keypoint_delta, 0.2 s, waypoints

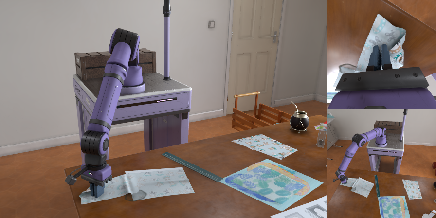R -232 613 909, -3 100 2, -86 -3 51, 6. Camera 1397, 0 32 95, 100 0 0

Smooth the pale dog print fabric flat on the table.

R496500502516502491482500511
